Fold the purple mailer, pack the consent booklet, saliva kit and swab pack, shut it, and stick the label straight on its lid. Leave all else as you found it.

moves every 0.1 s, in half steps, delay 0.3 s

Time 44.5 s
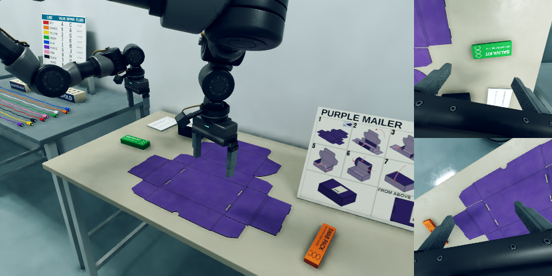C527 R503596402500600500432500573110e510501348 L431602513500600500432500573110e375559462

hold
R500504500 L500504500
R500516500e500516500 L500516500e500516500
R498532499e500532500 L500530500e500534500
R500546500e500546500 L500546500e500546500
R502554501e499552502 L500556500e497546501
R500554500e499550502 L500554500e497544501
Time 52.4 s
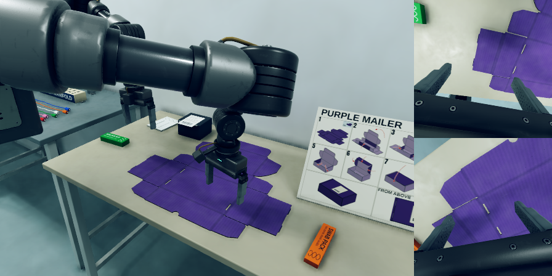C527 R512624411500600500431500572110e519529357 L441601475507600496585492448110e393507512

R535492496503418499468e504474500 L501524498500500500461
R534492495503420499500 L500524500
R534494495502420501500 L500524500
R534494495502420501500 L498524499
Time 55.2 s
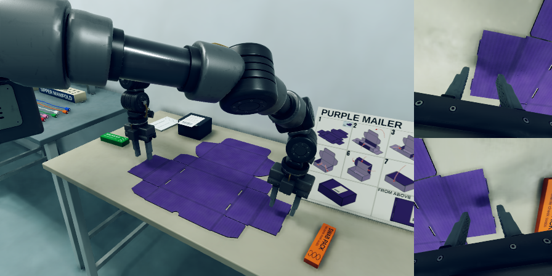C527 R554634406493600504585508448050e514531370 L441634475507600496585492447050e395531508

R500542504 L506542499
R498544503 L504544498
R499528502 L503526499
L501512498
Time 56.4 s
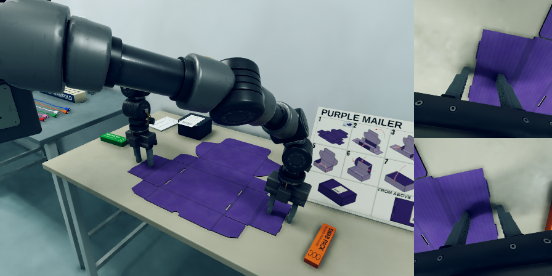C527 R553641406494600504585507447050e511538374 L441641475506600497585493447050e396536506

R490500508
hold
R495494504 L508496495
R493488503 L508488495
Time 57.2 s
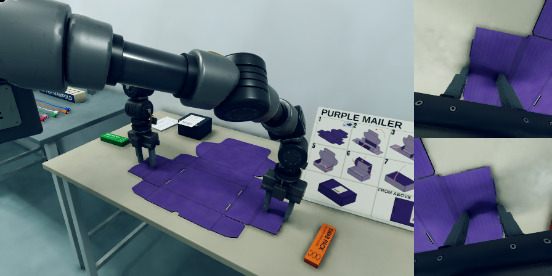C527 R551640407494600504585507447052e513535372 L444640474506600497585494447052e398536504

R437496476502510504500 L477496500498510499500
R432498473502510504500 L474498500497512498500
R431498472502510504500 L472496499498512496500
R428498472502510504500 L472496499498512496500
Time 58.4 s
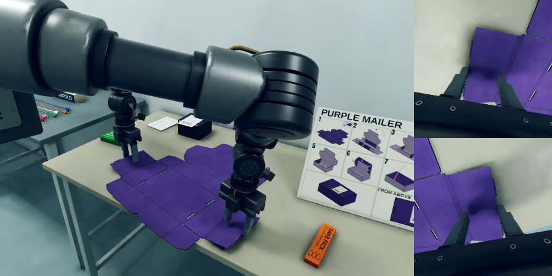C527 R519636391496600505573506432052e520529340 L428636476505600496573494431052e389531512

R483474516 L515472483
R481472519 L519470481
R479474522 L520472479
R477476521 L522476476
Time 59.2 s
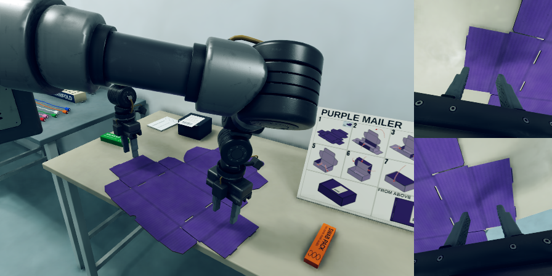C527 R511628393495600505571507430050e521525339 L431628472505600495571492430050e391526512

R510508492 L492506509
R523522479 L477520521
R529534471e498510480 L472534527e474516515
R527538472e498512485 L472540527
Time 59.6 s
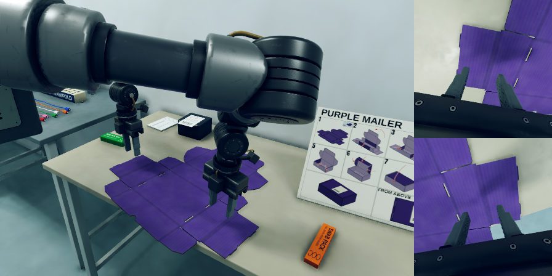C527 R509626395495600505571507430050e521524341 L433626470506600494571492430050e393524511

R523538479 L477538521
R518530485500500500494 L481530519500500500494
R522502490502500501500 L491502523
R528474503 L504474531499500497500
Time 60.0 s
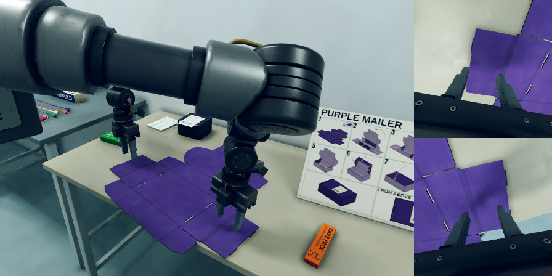C527 R515632390495600505571508430050e521526337 L427633475505600494571492430050e388527514

R531472540502500501500 L541472532
R531484580 L577486531
R531494606 L602494532
R529502609500500500500 L607500533
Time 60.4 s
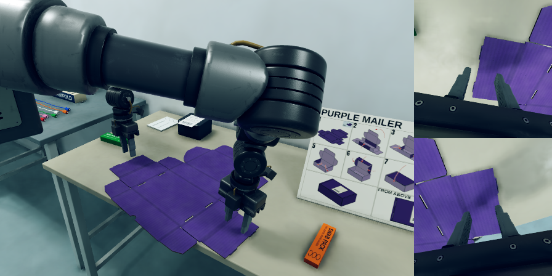C527 R520632389494600506571509430044e521526336 L427632480506600494571491430044e384527516

R511520601 L601518515
R493534585 L586534494
R489528552 L554528489
L520512494501500498500
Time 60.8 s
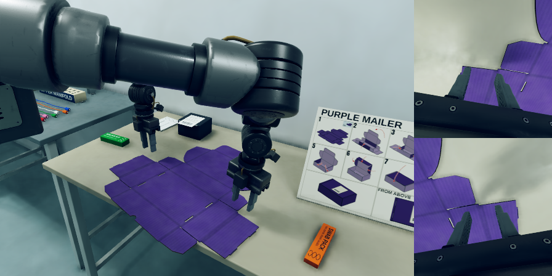C527 R526631410493600506571509431044e520527353 L447631487506600494571491430044e394526510

L502502501
R498498499
hold
hold
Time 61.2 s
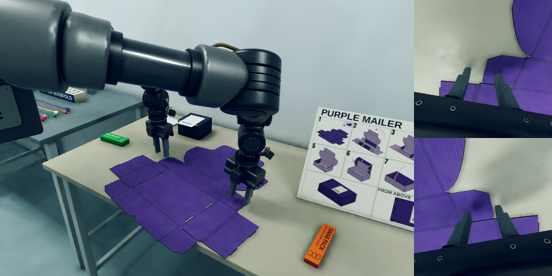C527 R524636419493600506571509431044e516532366 L456636485506600494571491430044e403531501

R504520500 L507510493
R503538502500498500500 L514520485
R497532505 L518526478
R491512511 L519524481500498500500
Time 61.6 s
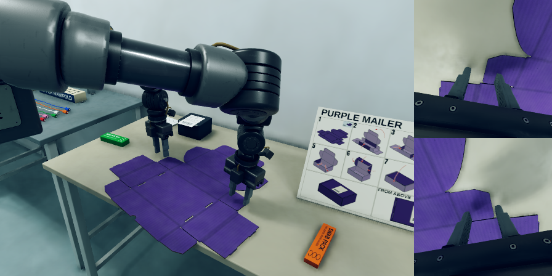C527 R524636419493600507571509431044e516532365 L456636485507600494571491430044e403531501

R488502512 L516514482
R488502512 L513506487
L513504487
R497500505 L513504487
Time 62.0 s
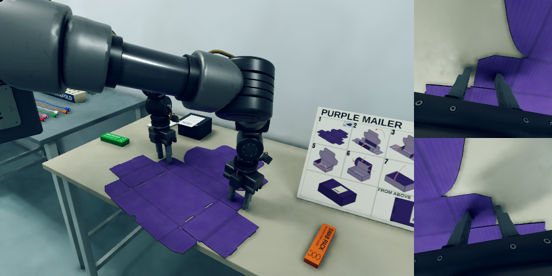C527 R524641420494600506572509431044e514535368 L460641481506600494572491431045e406535497

R498494503 L513504487
R498488503 L512502488
R496478507 L512496488496502495507
R492470509 L511488490
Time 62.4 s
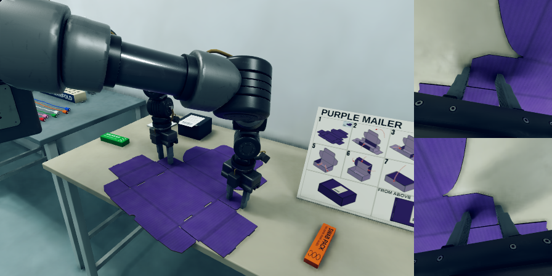C527 R523641421494600506572508431045e514536369 L461641480505600495572493431047e408535494

R487464513 L509476489
R482462517e507472500 L510468487e503474507
R479464520e504472505 L514464485
R476466523504498505500 L518464483
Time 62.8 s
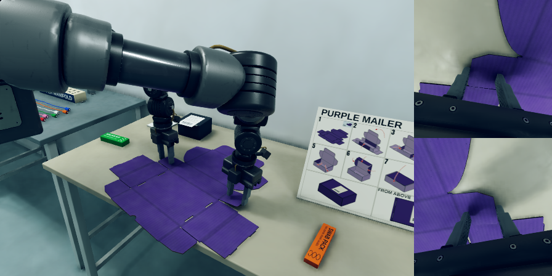C527 R523636421494600505572508431046e515533368 L462640480506600495572492431047e408535494

R472468527512498512500 L521464478
R466474533519500519500 L525466475496500495500
R457484539524500526500 L530470469490500489500
R450494547528498531500 L535474465483502482500
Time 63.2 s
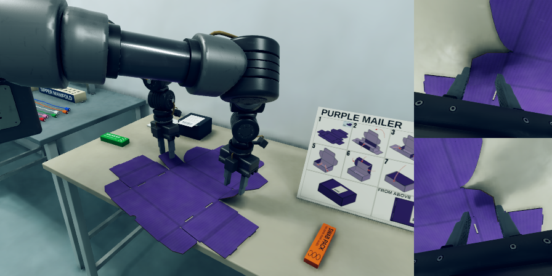C527 R520628424494600506572509431046e516527369 L463632479506600495572492431047e409530495

R448510550531498533500 L543484456473502474500
R449526549530498532500 L548498452468502471500
R459544540522500525500 L551512447465500469500
R468556532515500518500 L553526448466500472500
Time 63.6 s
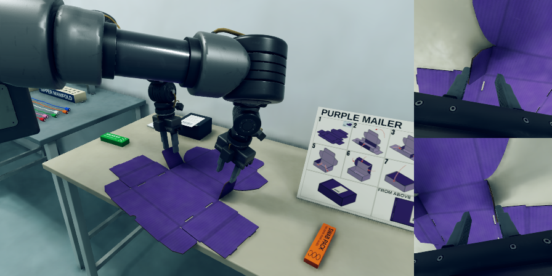C527 R512621431479595521569530434043e517526364 L468624474513599490571483431047e409525496

R476546532 L549544451474500477500
R480540525 L536558461484500483500
R479534522502500501500 L532544468488500488500
R484524514 L522536479
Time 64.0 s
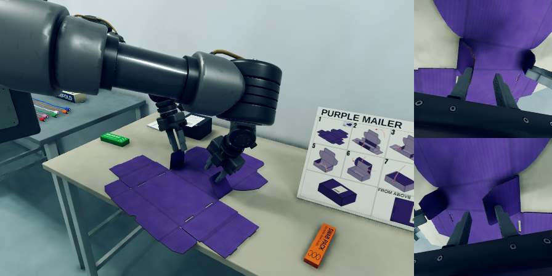C527 R504628439465587533563549440044e516535363 L478622464531590470565457437042e403529501

R492518505 L516534482
R500514500 L511528486
L507520493
L503514499
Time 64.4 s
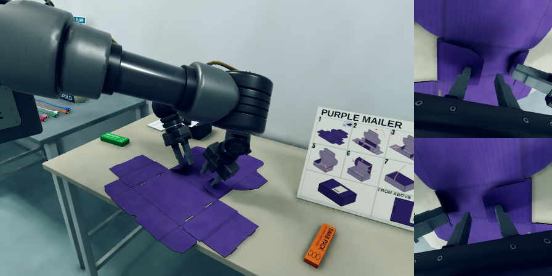C527 R500634443464587534563550440044e513541366 L483632459536587465562450440044e405540496

hold
R501502498 L502508501
R507482493
R517458484 L501504503
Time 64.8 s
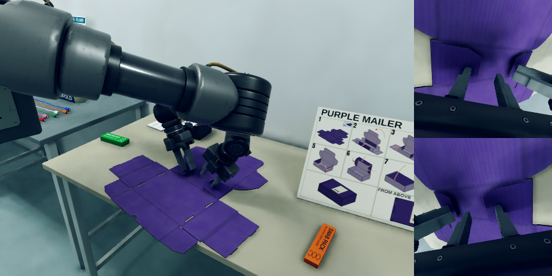C527 R500635443464587534563550440044e512541367 L484635458536587465562450440043e406543493

R534446472498500499500 L495482509
R547452458494500494500 L484460518
R553472448487500487500 L468446532503500502500
R550492449484500483500 L454452544506500506500e472448549
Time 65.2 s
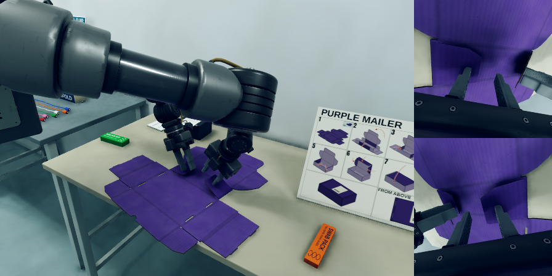C527 R503630441464587534563550440044e514539365 L484635458536587465562450440044e406543493

R534502467488500488500 L445472551512500512500
R516502486 L444494553516500517500
L465504535513500513500
L488502516506500506500
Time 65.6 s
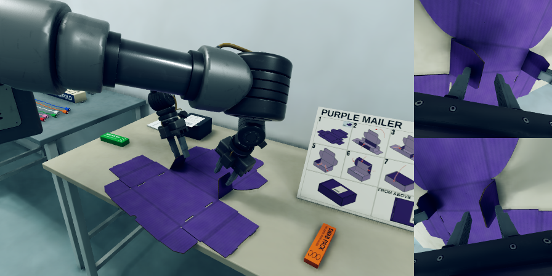C527 R513625431472592527567539436044e518531359 L477626465534589468564454438044e402535501

hold
hold
L498500499
hold
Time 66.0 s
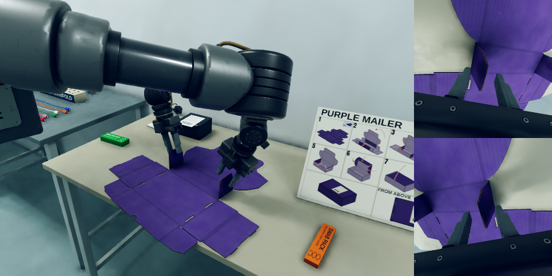C527 R514625430473593526567538436044e518531359 L471626471527593474567463436044e400530504

R499486483498500496500 L482486498502500504500
R498458454492498490500 L454458495506498509500
R504454425488498488500 L423452500510498511500
R516478404488498488500e515462437 L400478509512500512500
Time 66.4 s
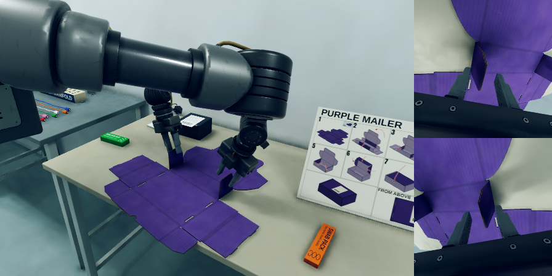C527 R514625430473593526567538436044e518531359 L471626471527593474567463435044e400530504

R528506393487500487500e509480433 L388506523513500513500
R534518394487500487500e505490435 L389520528512500515500
R532530398488500488500e502498440 L396528528512500515500
R528544400488500488500e498510445 L397544523512500515500
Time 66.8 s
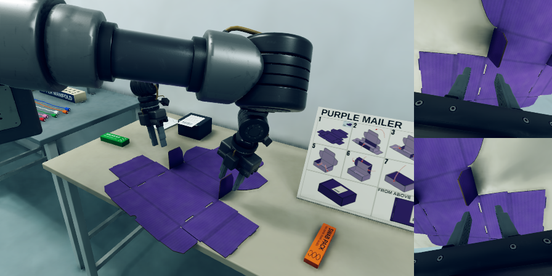C527 R516619414481596519570527434044e521524349 L454619471520596481570472434044e394524510

R520556409490500489500e497518456 L408558516512500512500
R516572421489500491500e494530471 L417574513508500510500
R510564445493500493500 L442564507505500508500
R505536473 L469536504
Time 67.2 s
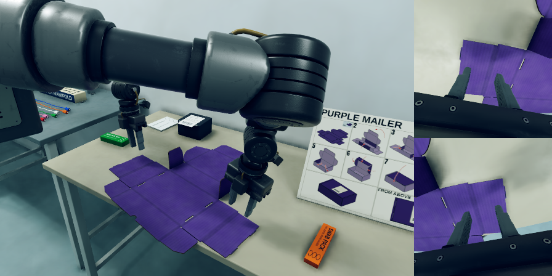C527 R522626393489599511572515432044e521523336 L433626477511599490572485432044e385524516

L494510501
hold
R498500499
R500500500
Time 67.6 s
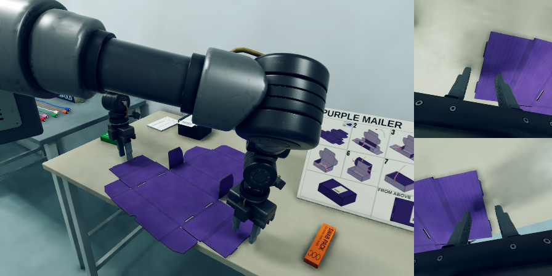C527 R524636384493600507573510432044e520528332 L423636478507600493573490432044e381532517

hold
R497510505 L505510496
R490526513 L513526490
R483530516 L518530485
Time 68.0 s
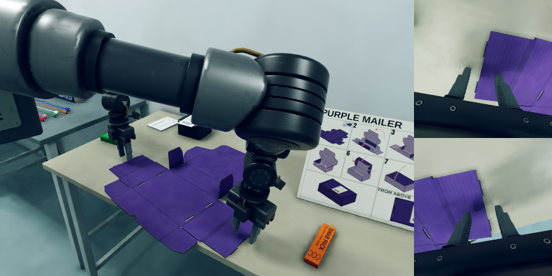C527 R524636383493600507573510432044e520528332 L423637478507600493572490432044e381532517

R485518517 L517518484
R486506515 L516506486
R486502515 L514504485
R491502511 L513504487
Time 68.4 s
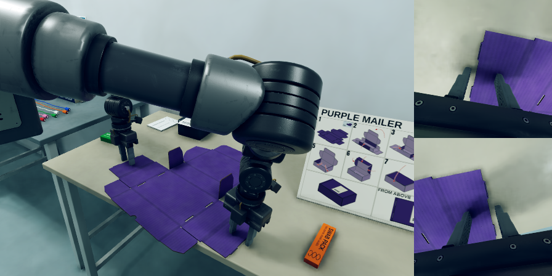C527 R522641386493600507573510432044e520531334 L426641476507600493573491432045e383535515

R496502507
R496498507 L508500495
R496492507 L508492495
R496480507 L509482494e503484502
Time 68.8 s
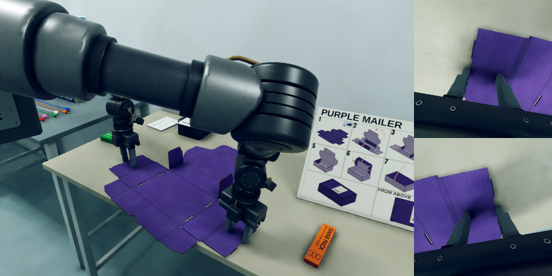C527 R520641387494600506573509432046e520532336 L427641475506600495573492432047e386536513

R493470507 L510472492
R489466510 L510464487
R484464514 L511462486
R481462519 L518462483
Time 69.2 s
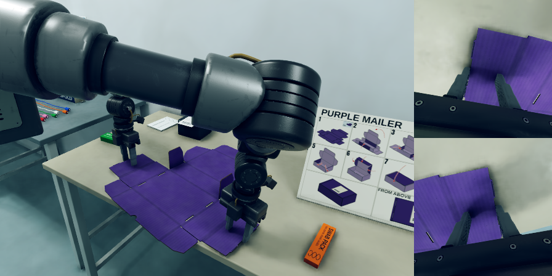C527 R520639388494600506573508432046e520531336 L428639475506600494573492432047e387534513

R479464522 L521464480
R474466527506500506500 L527464475494502494500
R470468531512500512500 L532468470488502488500
R473478528512498515500 L530478474488500485500
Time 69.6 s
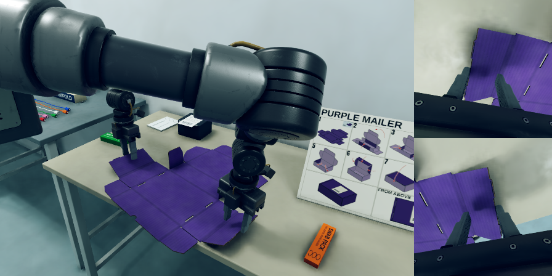C527 R518631389494600506572508432047e521527335 L429631473506600494573492432047e389529513

R481492519510498511500 L521490480490500489507
R498510503 L505508496496500495500
R516528486502500501500 L488528512498500499500
R526542476498500499500 L476542523500500500500
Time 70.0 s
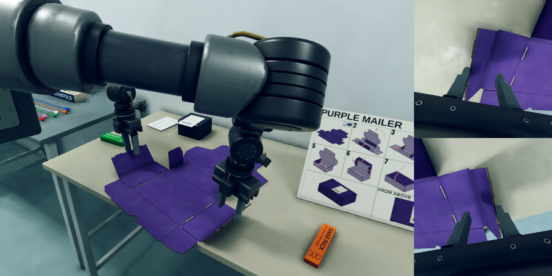C527 R514625393489599510572515432046e521524334 L433625469511599490572485432046e389526514

R526550476497500498500 L476548523501500503500
R524544480497500498500 L477544521502500504500
R520530482497500498500 L481528519502500504500
R516514486 L483514516502500504500
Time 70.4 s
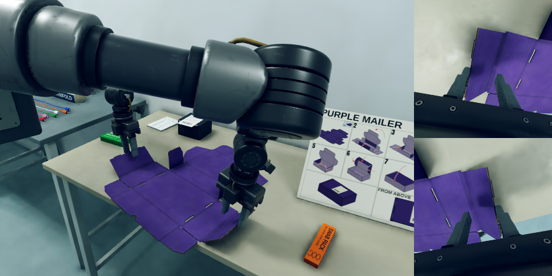C527 R518629390491599509572513432045e521526333 L430630472510599491572486432046e386528515

R508504491
hold
hold
hold
